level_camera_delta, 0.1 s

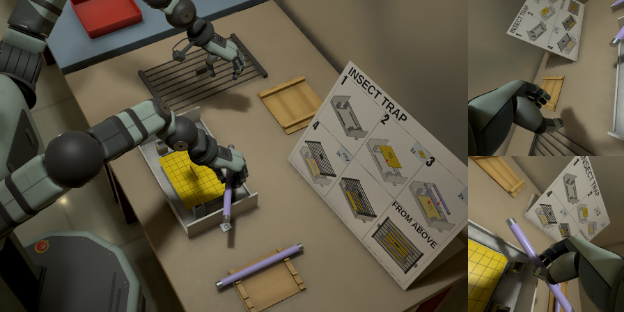R -8 1096 726, 2 100 -9, 99 0 13, 12, tips 13 25 105, 18 50 105, 3 49 105, -10 45 102. L -23 1053 1004, -1 100 0, -100 -1 7, 41, tips 12 -13 105, 18 -66 105, 3 -66 105, -11 -66 102. Base. Camera 1204, 0 81 58, 100 0 0

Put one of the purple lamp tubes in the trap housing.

R485495533499482501488t500509498i500495498m500499499r500497499 L500500500500500500501t500501500i500500500m500499500r500500500 B500500500
